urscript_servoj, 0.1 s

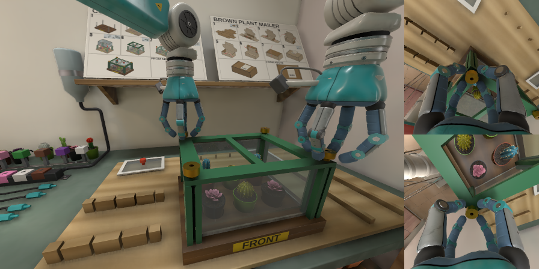R joints 113 80 -111 136 -77 66 -35, 324 -273 1018, 0 0 -100, 24 -97 0, 33, tips 0 -23 123, 23 0 123, 0 23 124, -24 0 123. L joints 109 12 -96 58 -63 77 52, 492 -49 1017, 0 0 -100, 98 -18 0, 33, tips 0 23 123, 23 0 123, 0 -23 123, -23 0 123. Torso joints 470. Base. Camera 168 -21 1109, 93 -22 -29, -23 -97 0
servoj([1.9748, 1.3953, -1.9366, 2.3652, -1.3510, 1.1546, -0.6080]) # right
rq_move(188) # right
set_thumb([0.000, -0.023, 0.123]) # right
set_index([0.023, 0.000, 0.123]) # right
set_middle([0.000, 0.023, 0.124]) # right
set_ring([-0.024, 0.000, 0.123]) # right
servoj([1.8965, 0.2085, -1.6842, 1.0177, -1.0977, 1.3435, 0.9068]) # left
rq_move(189) # left
set_thumb([0.000, 0.023, 0.123]) # left
set_index([0.023, 0.000, 0.123]) # left
set_middle([0.000, -0.023, 0.123]) # left
set_ring([-0.023, 0.000, 0.123]) # left
set_torso([0.470])
set_base([0.000, 0.000, 0.0000])

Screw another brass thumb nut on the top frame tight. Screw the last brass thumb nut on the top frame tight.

servoj([1.9419, 1.4023, -1.8956, 2.3653, -1.3558, 1.1765, -1.0844]) # right
rq_move(187) # right
set_thumb([0.000, -0.024, 0.123]) # right
set_middle([0.000, 0.023, 0.123]) # right
servoj([1.9232, 0.2050, -1.7348, 1.0171, -1.0438, 1.3169, 1.3881]) # left
set_middle([0.000, -0.023, 0.122]) # left
set_base([0.000, 0.000, 0.0002])
